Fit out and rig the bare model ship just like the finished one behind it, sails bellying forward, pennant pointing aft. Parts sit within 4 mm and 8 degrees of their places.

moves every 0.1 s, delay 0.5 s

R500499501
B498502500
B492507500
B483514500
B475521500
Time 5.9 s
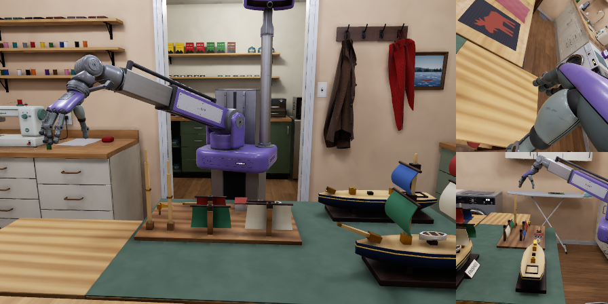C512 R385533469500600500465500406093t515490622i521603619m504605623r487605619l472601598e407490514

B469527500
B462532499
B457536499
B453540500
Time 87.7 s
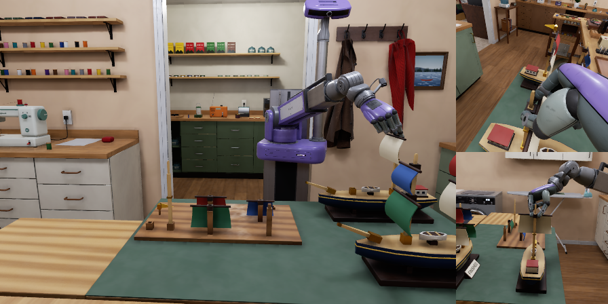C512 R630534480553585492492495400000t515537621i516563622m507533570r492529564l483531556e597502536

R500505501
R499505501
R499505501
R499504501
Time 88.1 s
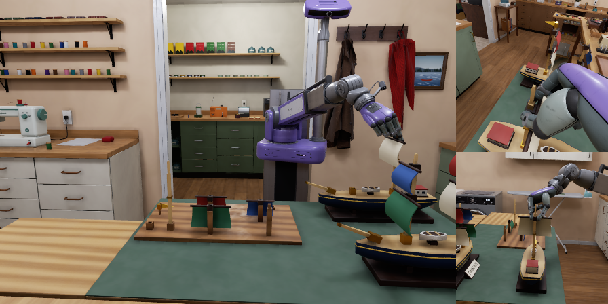C512 R630536480553585492492495400000t515537621i516563622m507533570r492529564l483531556e597504536

R499504501
R499504501
R499504501
R499504501t503511495
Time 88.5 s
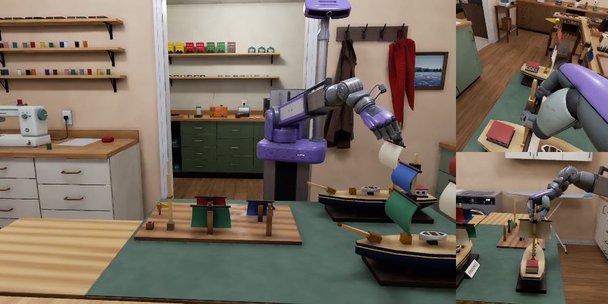C512 R630539480553585492492495400000t515537621i516563622m507533570r492529564l483531556e597506536

R499505500
R499505500
R499505501
R499505501t501511496
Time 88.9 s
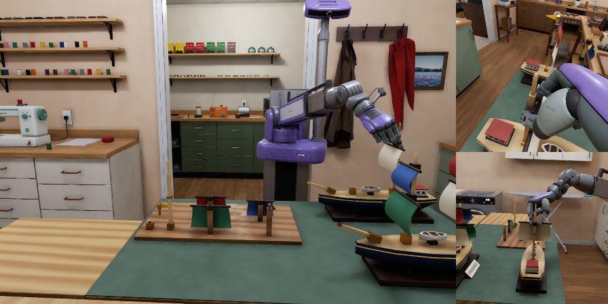C512 R630541480553585492492495400000t515537621i516563622m507533570r492529564l483531556e597508536

R500504501
R500504501
R499504501
R499504501501500500500
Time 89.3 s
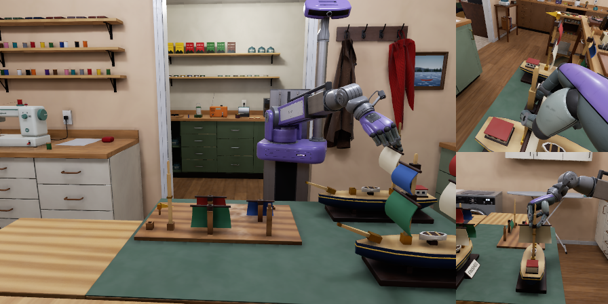C512 R630544480553585492492495400000t517538620i516563622m507533570r492529564l483531556e597510536

R499504501
R499503501
R499502501
R499501501
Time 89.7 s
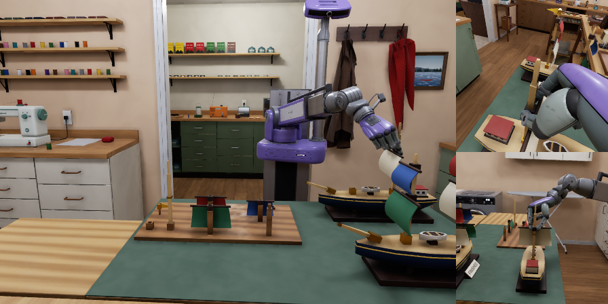C512 R630546480553585492492495400000t516537621i516563622m507533570r492529564l483531556e597512536

hold
hold
Rt500508497i501491498r500500499
Rt500503499i500497499l501500500
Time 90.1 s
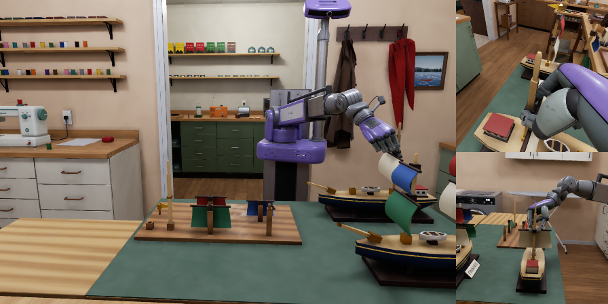C512 R630548480553585493492496400000t516537621i516563622m507533570r492529564l483531556e597513536

Rt500499500i500501500r499500500l499500500
Rr499500500l499500500
Rt500499500i500501500r500500499l500500501
Rt500499500r501500500l501500500
Rt500497500i500503500
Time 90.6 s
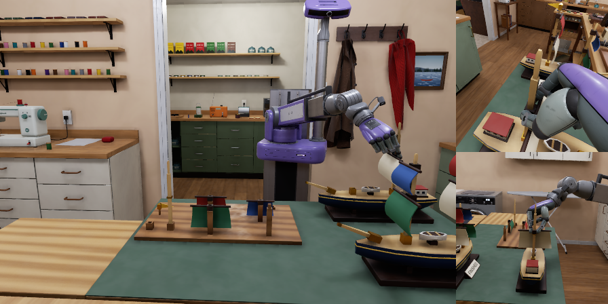C512 R630548480553585493492496400000t516537621i516564622m507533570r492529564l483531556e597513536

Ri500503500
Rt500496500i500503500m500500503r499500502l500500502
Rt500494501i500503501m500502505r499501507l500500504
R499498501t499494501m500502508r499500506l500500507
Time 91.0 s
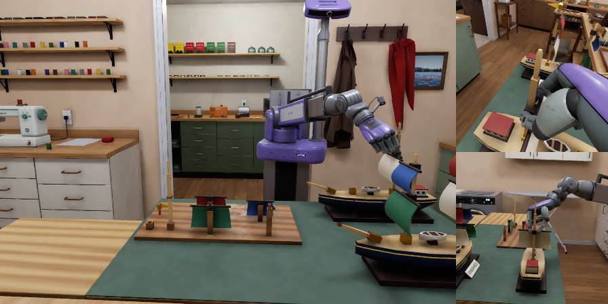C512 R630548480553585493492496400000t516536621i516565622m507533570r492529564l482531556e597513536

R497495501t499495501i499500500m500502511r500499506l500501510
R494491502r500502508l500501509
R490487502499501500500m500501504
R485486502499502500500t500499500m499501503r499502504l500501504
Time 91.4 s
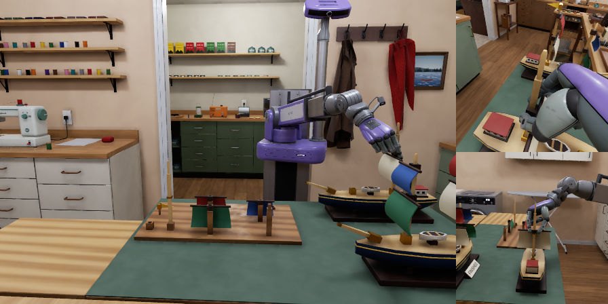C512 R630548480553585493492496400003t516532621i516568622m507533572r492529565l482531557e597513536

R474489501500505499500m499501503
R464494501500509499500l500500502
R454500500500513499500m500501502
R448504500499516499500
